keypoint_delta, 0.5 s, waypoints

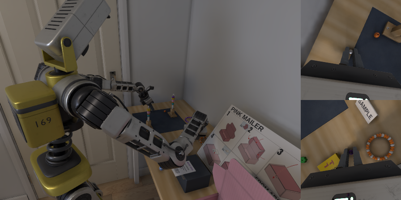R 233 634 810, 0 91 42, 100 0 -1, 14. L 13 633 1167, 41 88 23, 49 0 -87, 12. Base. Camera 648, 0 44 90, 100 0 0

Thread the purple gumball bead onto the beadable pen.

R496484502501500499491500501 L500500500498501505502501497 B500500500
